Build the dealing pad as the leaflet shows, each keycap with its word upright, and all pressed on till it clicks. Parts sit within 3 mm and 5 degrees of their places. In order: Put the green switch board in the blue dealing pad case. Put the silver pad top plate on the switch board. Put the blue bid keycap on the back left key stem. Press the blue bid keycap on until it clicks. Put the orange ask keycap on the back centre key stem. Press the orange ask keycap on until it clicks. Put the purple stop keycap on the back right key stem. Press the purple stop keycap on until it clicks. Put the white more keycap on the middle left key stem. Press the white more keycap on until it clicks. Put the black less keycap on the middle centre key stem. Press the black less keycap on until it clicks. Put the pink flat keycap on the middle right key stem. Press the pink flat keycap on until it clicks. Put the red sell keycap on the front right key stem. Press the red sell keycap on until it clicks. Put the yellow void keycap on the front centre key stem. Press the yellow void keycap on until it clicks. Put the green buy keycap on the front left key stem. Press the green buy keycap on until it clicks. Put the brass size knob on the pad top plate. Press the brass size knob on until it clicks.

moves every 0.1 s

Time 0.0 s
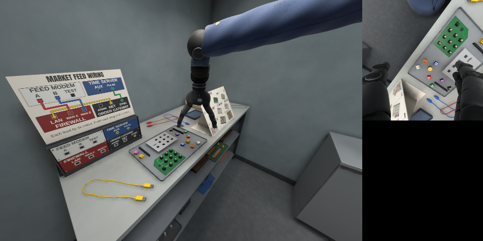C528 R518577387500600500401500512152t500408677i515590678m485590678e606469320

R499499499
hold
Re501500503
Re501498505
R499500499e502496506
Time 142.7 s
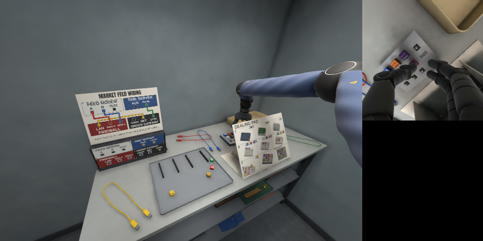C528 R612631448504600497588496453025t500474678i515522678m485521678e620517342

hold
R500499499t500502499
hold
hold
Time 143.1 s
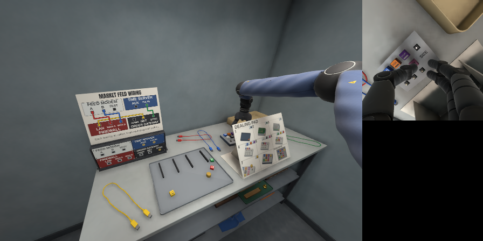C528 R612631448504600497588495453022t500477677i515522678m485521678e620517342

R492488498500502500500t500499500i500501500m500501500
R482479496500504500500t500499500
R464481494500508500500
R448492492500512500500e486498507
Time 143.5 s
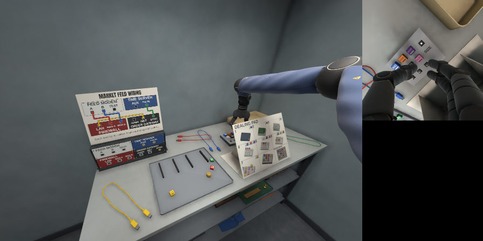C528 R605625447503600497585496447024t500476677i515522678m485522678e619514342

R439499492500515500500
R437500492500516500500
R437500492500516501500
R437499491500515501500e478505512
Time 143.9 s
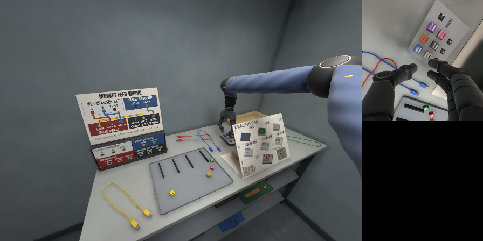C528 R580626444503600497571496430024t500476677i515522678m485522678e613514345

R438499491500515501500e473496510
R437499491500515501500e471497511
R438498489500516501500
R440500486500516501500e477502509
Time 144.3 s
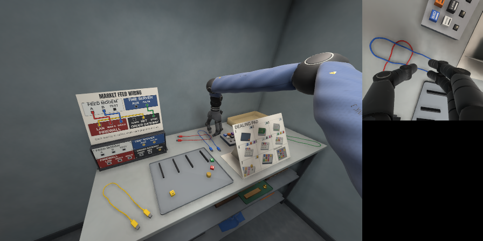C528 R557626441502600496556496417024t500476677i515522678m485522678e603512348

R442500479500517501500e481496505
R447499470500518501500e491497502
R459499457500518501500
R474500447500518501500e521497491
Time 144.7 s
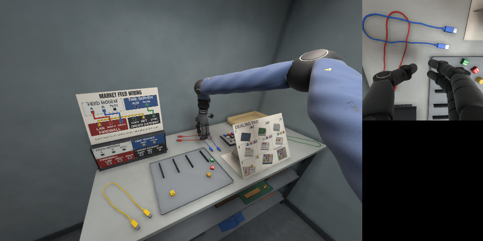C528 R533626428500600496531497405024t500476677i515522678m485522678e601510348

R494499442500515501500e531489483
R508499440500512501500e540491479
R519499440499509501500e547497477
R524500441499508501500e549502476
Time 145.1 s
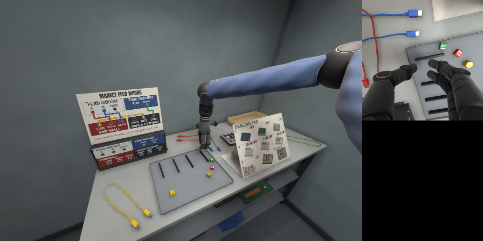C528 R534627404499600498512498401024t500476677i515522678m485522678e616506340

R526500443499507501500e548503474
R525502445498507500500e544505475
R521511453498506500500e535511481
R516522465499504500500e526516489
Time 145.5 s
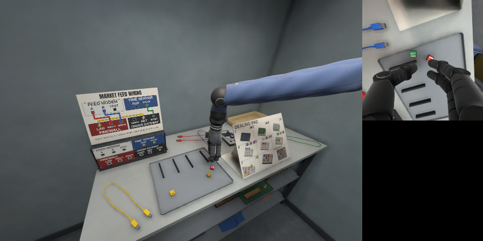C528 R544629383498600498502498400024t500476677i515522678m485522678e633507330

R509525480499502500500
R503520492
R500511498
R499504499
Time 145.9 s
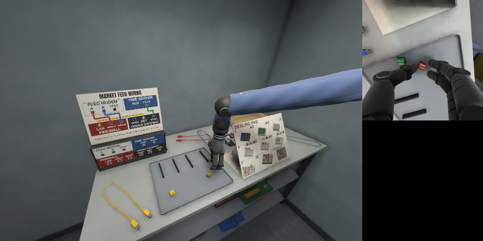C528 R546637378497600497500497400024t500476677i515522678m485522678e637512330

hold
hold
hold
hold
hold
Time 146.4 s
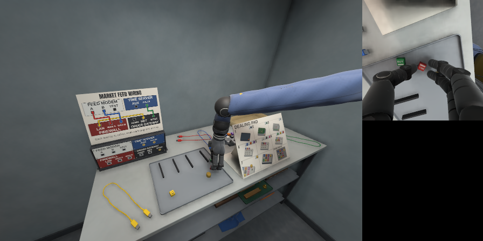C528 R546638378497600497500497400024t500476677i515522678m485522678e637512330

R499504500
R499510501
R499514501
R499512500
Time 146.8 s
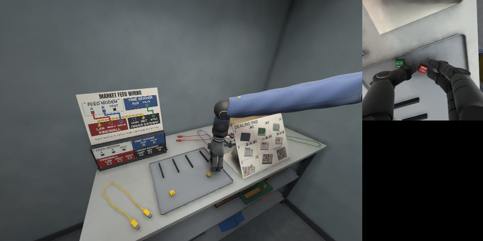C528 R546642378497600497500497400024t500476677i515522678m485522678e637515331

R499507498
hold
hold
hold
Rt500504500i500495500m500496500
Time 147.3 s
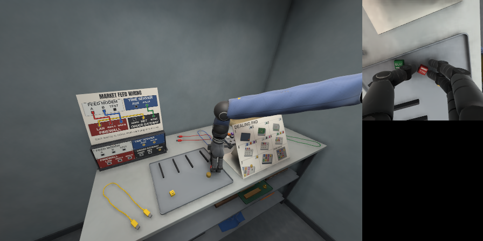C528 R546643378498600498500498400024t500476676i515522678m485522678e637516332

Ri500494500m500495500
Rt500505500m500495500
Rt500504500i500496500m500495500
Rt500504500
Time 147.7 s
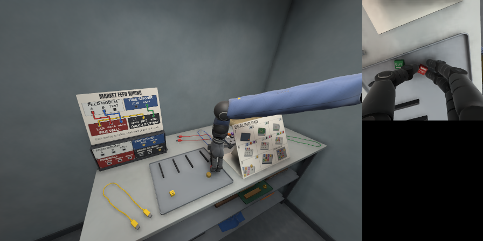C528 R546643378497600498500498400016t500479676i515517678m485518678e637516332

Rt500501499i500498499m500498499
Rt500504498i500497498m500497498
hold
R500500499i500497499m500496499
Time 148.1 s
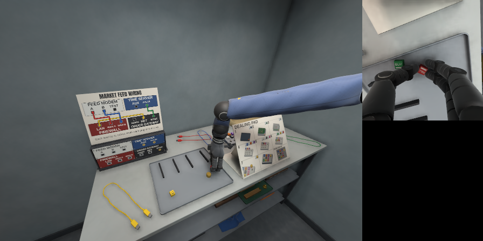C528 R546643378497600498500498400013t500480676i515514677m485517678e637516332

hold
hold
hold
R499486499e499492497
R498472503500501500500e498484494
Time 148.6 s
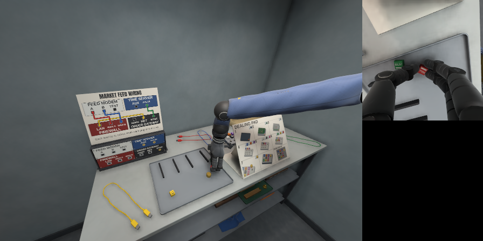C528 R546642378497600497500497400011t500481676i515512677m485517678e637515331

R492461515500502500500e490480498
R486461528500503500500
R479472543500505499500
R476486552500506499500
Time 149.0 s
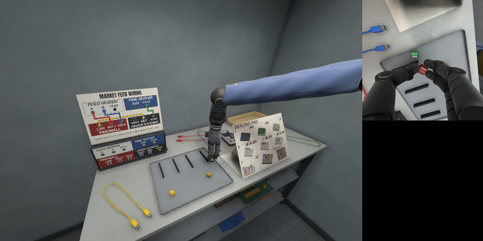C528 R541627389497600497496497400011t500481676i515512676m485517678e629507333

R476496556500506500500e459504527
R479499556500507500500e460506525
R485499557501508500500e462509523
R494499558501510500500e465512521
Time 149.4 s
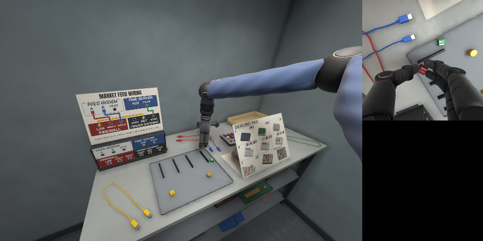C528 R533627413497600496486496401011t500481676i515512676m485517678e613509343

R510498555502513500500e475512516
R525499550502515499500
R541500539502516499500
R551499527501515500500
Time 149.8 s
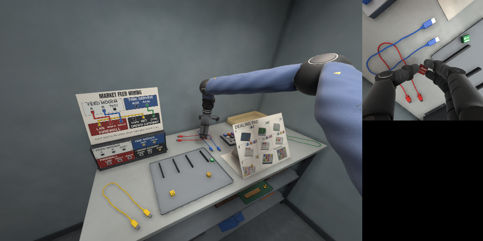C528 R542627434497600497466496406011t500481676i515512676m485517678e606513347

R558499516501514500500
R560499508501514499500
R560499504501513499500e528506489
R559499503501513499500e527505488
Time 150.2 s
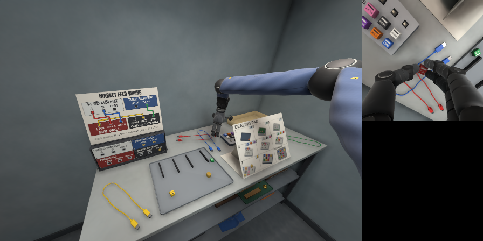C528 R564627439496600498450496413011t500481676i515512676m485517678e618516343

R559498502501513499500e525505489
R559499501500512499500t500502500m500495498e523507489
R560499502500512500500e521508490
R559500502500512500500
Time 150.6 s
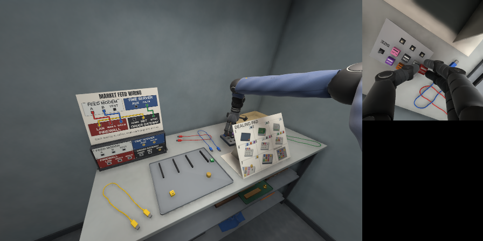C528 R592627440496600499434496425011t500480676i515512676m485517678e628517337

R553502501500511499500
R544507501500509499500
R526512501500506499500
R511515500
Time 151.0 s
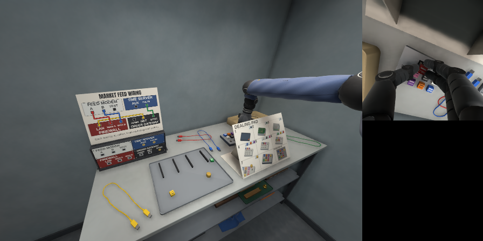C528 R611630441496600499424496435011t500480676i515512676m485517678e634521335

R500509499
R498502498501500499500
hold
R499498499
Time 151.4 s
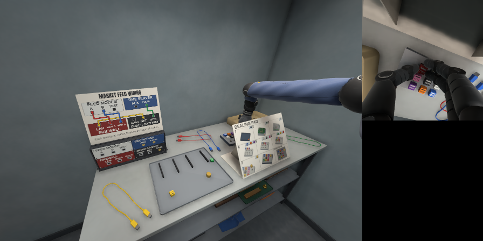C528 R611633441496600500424497435011t500480676i515512676m485517678e635523335

hold
hold
hold
hold
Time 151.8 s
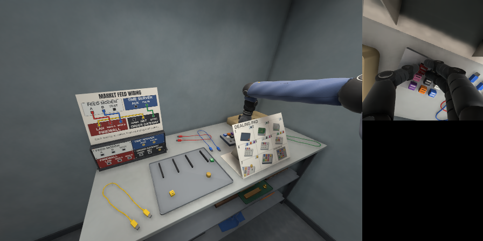C528 R611633441497600500424497435011t500480676i515512676m485517678e635523335

R498503499
R498507500501499499500
R498509500
R499507500
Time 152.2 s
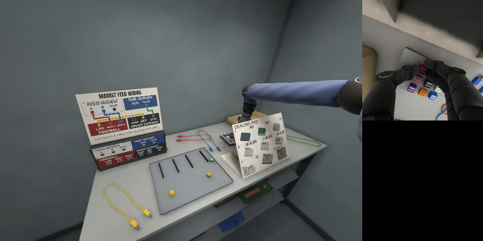C528 R611636442497600501425498434011t500480676i515512676m485517678e635524335

R499503499
hold
R499500499
hold
Rm500496499
Rt500501500m500499500
Rt500499500i500501500m500501500
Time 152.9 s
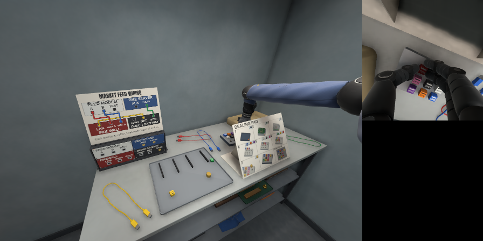C528 R611637442497600501425498434011t500481676i515512676m485517678e636525335

Rt500498500i500503500m500502500
Rt500496500i500504500m500503500
Ri500503500
hold
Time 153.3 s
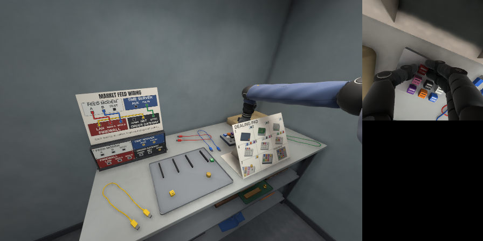C528 R611637442497600501425498434017t500478676i515514676m485520678e636525335

Rt500501500i500504501
R499497499t500501500i500505501m500501500
R499495499i500505501
R499492499
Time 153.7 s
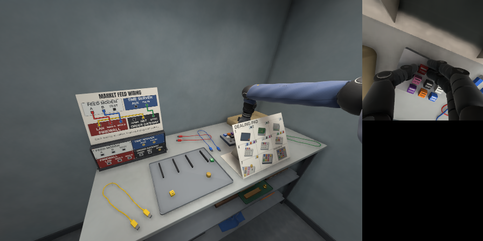C528 R611637442497600501425498434020t500478676i515520677m485521678e636525335

R499490499
R499489499t500499500
R499489499
R499490499
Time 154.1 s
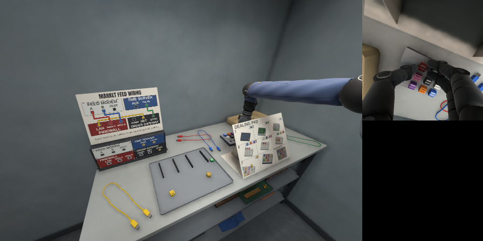C528 R611633442497600501425498434021t500477676i515520678m485521678e635523335

R499493499
Ri500501500
hold
hold
R493497496499500500500e493499505
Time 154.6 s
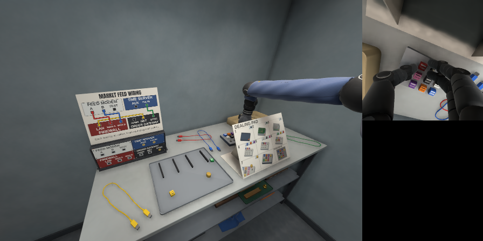C528 R611632442497600501425498434022t500477676i515521678m485521678e635522335

R488495494498500501500
R485495493497500501500
R487498493497500501500
R491501495
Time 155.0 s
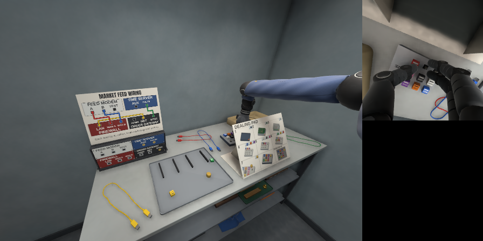C528 R606631439496600497425495434022t500477676i515521678m485521678e633521336

R497504498
R499506499
R500507500
R500506500
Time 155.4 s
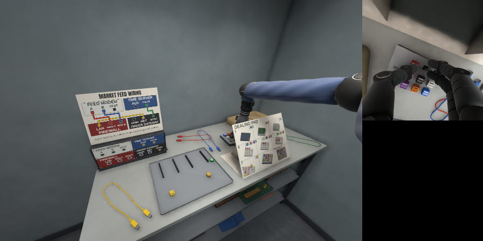C528 R606634439496600497425495434021t500478675i515521678m485521678e633522336

R500507499
R499507499t500499502
Rt500498502
R498501498t500497503
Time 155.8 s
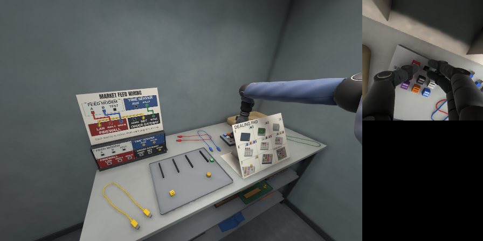C528 R606634440497600498425496434019t500480675i515521678m485521678e633523337

R497495497t500496503
R497490497t500495502
R498487498t500496501
R499489498t500500499
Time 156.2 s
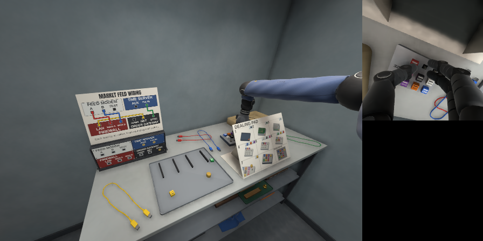C528 R605631439496600497425495434024t500475678i515521678m485521678e633521336

hold
R499498499t500502499
hold
R497497499t500498500i500502501m500502500
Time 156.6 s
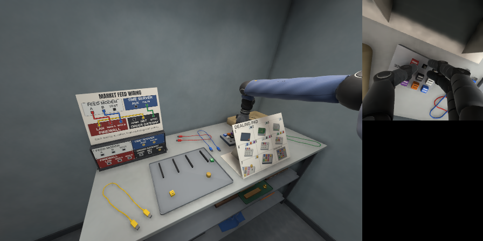C528 R605630439496600497425495434022t500477677i515521678m485521678e633521336

R492488500500499500500t500498500
R482479502m500502500e483485505
R463482506500497500500i500501500e471481511
R444492508500496499500e465490517
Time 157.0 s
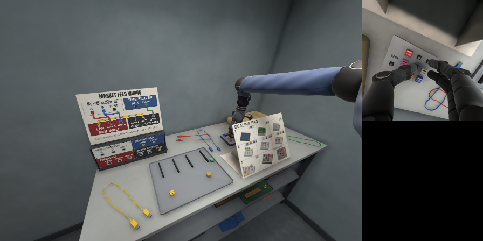C528 R595625441495600497427494432026t500475677i515523678m485523678e627515337

R436499508500495499500e464501521
R436501507501495500500e466504520
R436499501501494500500
R436498494501494500500
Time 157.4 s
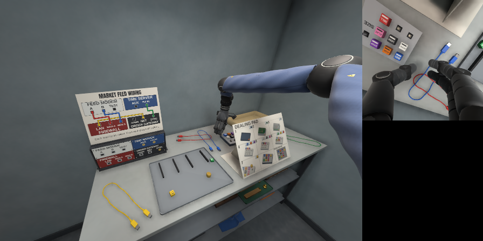C528 R568625442497600497432496426026t500475677i515523678m485523678e614514344

R437499485500494500500
R439499478500493500500
R443499470501493500500e490496503
R447499463501493501500e495494500
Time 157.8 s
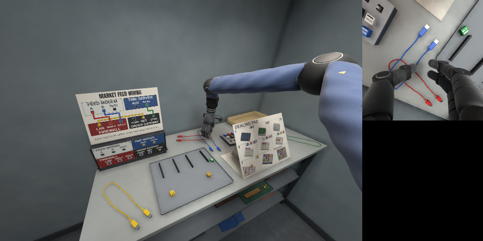C528 R544626432498600498440497420026t500475677i515523678m485523678e608512346

R453499456500492501500
R457500451500492500500
R462500447500493500500
R466500444500493500500e507497496
